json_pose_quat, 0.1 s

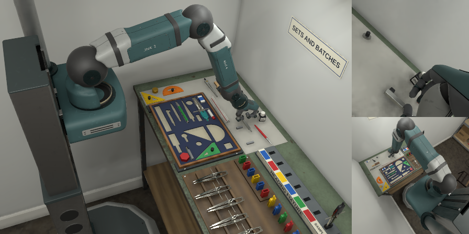R 671 27 843, 0 2 -100, 100 -1 -1, 7, tips 18 31 106, 18 63 108, 7 43 74. Base. Camera -33 -840 1893, 29 66 -70, 93 -38 3
{"arm": {"position": [0.671, 0.027, 0.843], "rotation": [0.008, -0.709, -0.705, -0.005], "gripper": 0.007, "thumb": [0.018, 0.031, 0.106], "index": [0.018, 0.063, 0.108], "middle": [0.007, 0.043, 0.074]}, "base": [0.000, 0.000, 0.000]}

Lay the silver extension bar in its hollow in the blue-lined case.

{"arm": {"position": [0.672, 0.028, 0.842], "rotation": [0.007, -0.709, -0.705, -0.006]}, "base": [0.000, 0.000, -0.001]}
